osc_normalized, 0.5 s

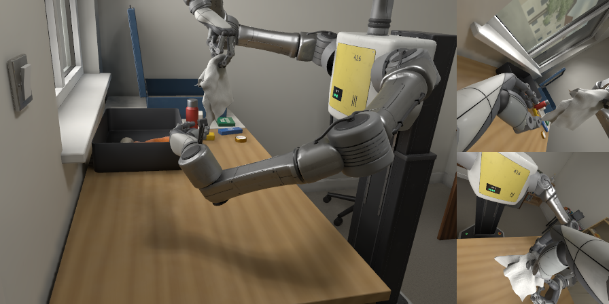R 552 -15 402, 4 -4 -100, -72 69 -5, 1, tips 18 46 132, 24 64 136, 8 62 134, -11 47 60. L 624 84 233, -60 -80 4, -79 60 12, 27, tips 15 -29 135, 26 -72 135, 7 -72 135, -11 -43 71. Base. Camera 791 1065 551, -24 -90 -36, -97 23 5

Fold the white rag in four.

[0.000, 0.000, 0.000, 0.000, 0.000, 0.000, 1.00, 0.000, 0.000, 0.000, 0.000, 0.000, 0.000, 0.000, 0.000, 0.000, 0.000, 0.000, 0.000, -0.066, -0.065, -0.005, -0.042, 0.058, -0.028, 0.48, 0.000, 0.000, 0.000, 0.000, 0.000, 0.000, 0.000, 0.000, 0.000, 0.000, 0.000, 0.000, 0.000, 0.000, 0.000]
